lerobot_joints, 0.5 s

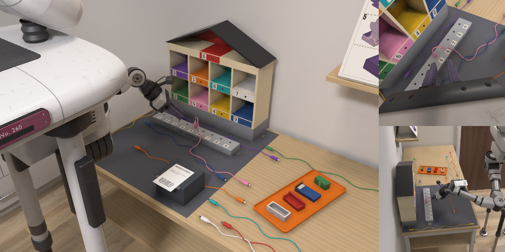R joints -88 74 82 116 87 63 20, 729 122 113, 49 -47 -74, -69 -72 0, 26. Torso joints 614. Base. Camera -218 -740 865, 64 55 -53, 64 -77 -2
{"j1.pos": -87.9, "j2.pos": 74.3, "j3.pos": 82.5, "j4.pos": 115.6, "j5.pos": 87.0, "j6.pos": 62.9, "j7.pos": 20.3, "grip.pos": 23, "t1.pos": 613.7, "forward.pos": 0.0, "left.pos": 0.0, "turn_left.pos": 0.0}

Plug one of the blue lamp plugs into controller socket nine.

{"j1.pos": -84.4, "j2.pos": 82.4, "j3.pos": 84.5, "j4.pos": 129.8, "j5.pos": 104.7, "j6.pos": 68.3, "j7.pos": -23.7, "grip.pos": 23, "t1.pos": 612.7, "forward.pos": 0.0, "left.pos": 0.0, "turn_left.pos": 0.0}
